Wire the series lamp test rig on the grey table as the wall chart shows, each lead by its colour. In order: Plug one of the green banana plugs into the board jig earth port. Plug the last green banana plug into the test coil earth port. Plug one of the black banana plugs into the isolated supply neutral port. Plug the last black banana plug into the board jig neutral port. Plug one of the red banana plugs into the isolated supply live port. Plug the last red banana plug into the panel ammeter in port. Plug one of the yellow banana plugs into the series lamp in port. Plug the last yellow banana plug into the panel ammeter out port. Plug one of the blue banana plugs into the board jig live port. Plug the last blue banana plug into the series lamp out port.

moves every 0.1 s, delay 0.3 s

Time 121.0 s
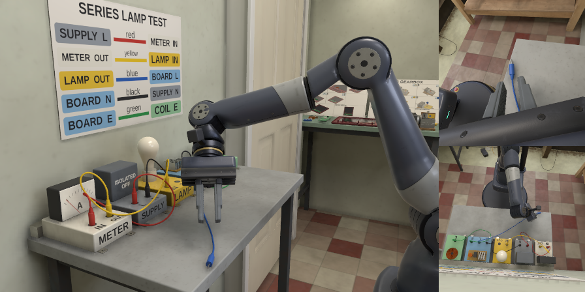C513 R495573412501574433400501500022e571497433

R501519488500506500500
R501516495500503500500
R501512499
R501505500
hold
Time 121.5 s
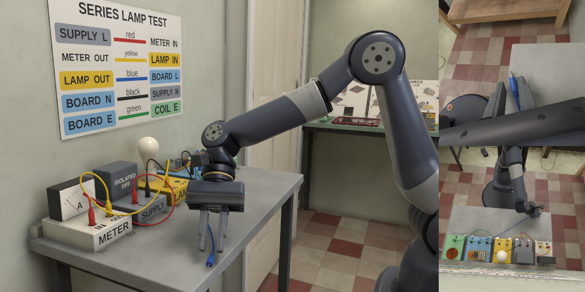C513 R496583402490574434401501515022e572496429

R501501500
hold
R501501500500500500478
hold
hold
hold
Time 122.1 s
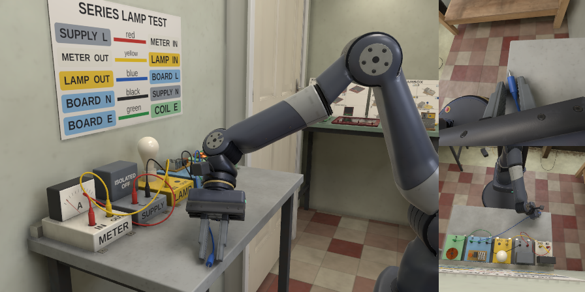C513 R496585402490574434401500515022e572496429

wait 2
R502499500
R502489501501499500500
R501477504503498501500
R499468516510495503500
R497465529517492505500
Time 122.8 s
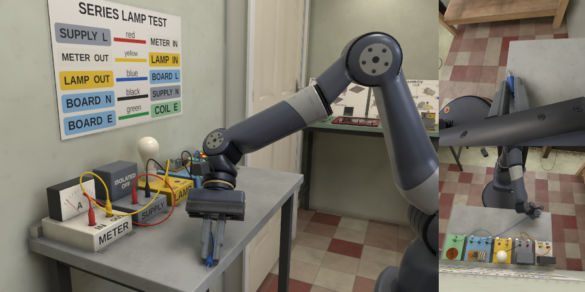C513 R496585402490574434401500515011e573495429

R496468538521490507500
R496474543523489507500
R495480547524489508500
R494485549524489508500
R493490552524489508500
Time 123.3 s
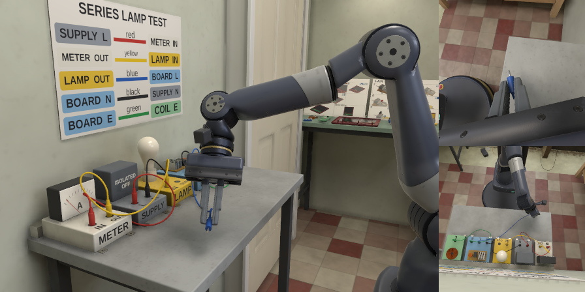C513 R495569416490589455401489501011e581492428

R493494553524489507500
R493495555524489508500
R492495554524489508500
R492495553524489508500
R492494552524489508500
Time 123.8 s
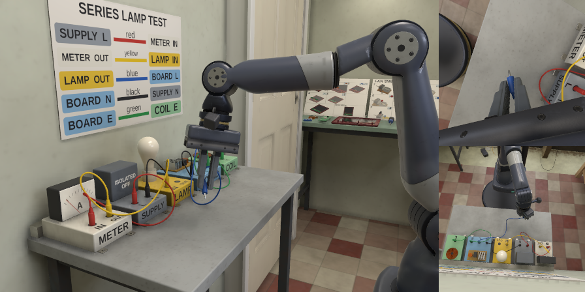C513 R491562443482598495405482474011e584491429

R492493552524489508500
R490494551524489508500
R483499548524489508500
R476504541523489508500
R471512530520491507500
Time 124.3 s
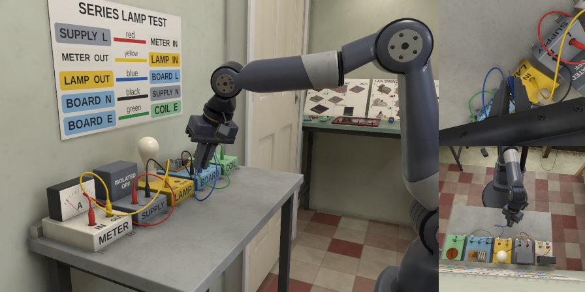C513 R486558475464586536417488445011e586490431

R471517520515493505500
R478521511508496503500
R488519505
R496512502
R500504501500500500500
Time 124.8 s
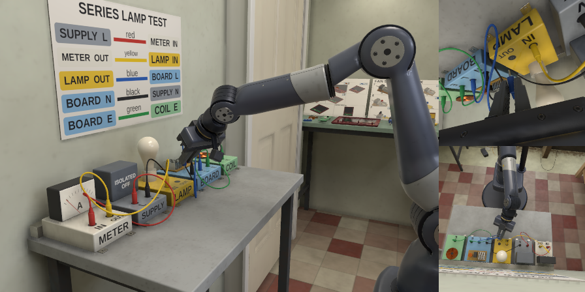C513 R473563490451568554426500432011e577494434

R501500500
hold
hold
hold
R501500500
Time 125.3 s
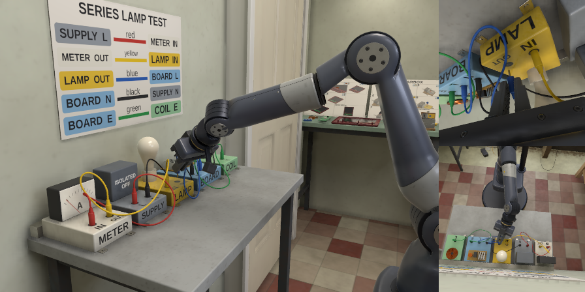C513 R471568490450567554427500432011e575495435

R500502500
R500504500
R500504499
R501504499
R501505500
R501505501
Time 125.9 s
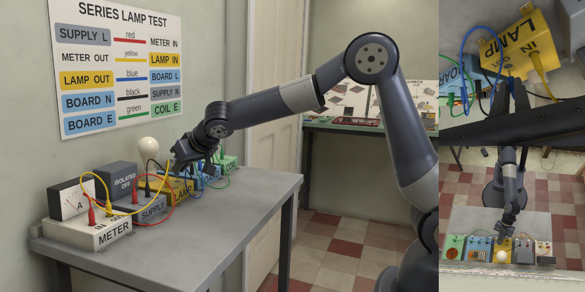C513 R471569490450568554427500432011e574496435

R501505501
R501506500
R501507500500500500500
R501507500
R501508500
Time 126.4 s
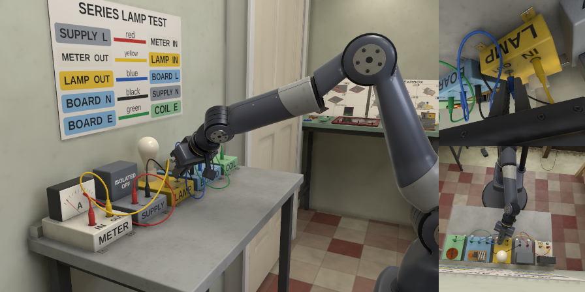C513 R471571490450567554427500432011e573496435

R501510501
R501511501
R501512501
R501512501
R501514501
